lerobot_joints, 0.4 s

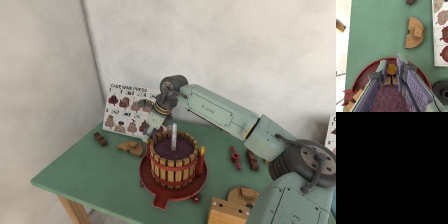R joints 34 100 -75 102 -69 78 -20, 690 254 214, 1 44 -90, 100 -1 0, 17. Torso joints 612. Base. Camera 242 27 615, 82 26 -51, 30 -95 0
{"j1.pos": 34.2, "j2.pos": 99.6, "j3.pos": -74.9, "j4.pos": 101.6, "j5.pos": -68.8, "j6.pos": 78.0, "j7.pos": -19.6, "grip.pos": 14, "t1.pos": 611.5, "forward.pos": 0.0, "left.pos": 0.0, "turn_left.pos": 0.0}

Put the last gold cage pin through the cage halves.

{"j1.pos": 34.2, "j2.pos": 99.6, "j3.pos": -74.9, "j4.pos": 101.6, "j5.pos": -68.8, "j6.pos": 78.0, "j7.pos": -19.7, "grip.pos": 27, "t1.pos": 611.5, "forward.pos": 0.0, "left.pos": 0.0, "turn_left.pos": 0.0}
